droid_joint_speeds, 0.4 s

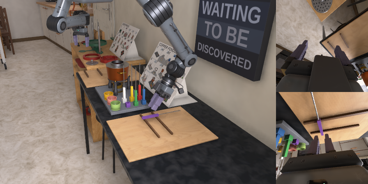R joints -7 66 -39 83 -75 -14 -78, 83 -490 78, -53 10 -84, -19 -98 0, 22. L joints -35 -11 32 130 64 -102 -66, 100 430 196, 0 0 -100, 50 -87 0, 94. Torso joints 583. Base. Camera -572 -1331 633, 51 76 -41, 83 -56 1

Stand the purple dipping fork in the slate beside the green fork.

[0.08, -0.17, -0.08, -0.27, 0.06, -0.05, -0.15, 0.77, 0.00, 0.00, 0.00, 0.00, 0.00, 0.00, 0.00, 0.00, 0.000, 0.000, 0.000, 0.000]
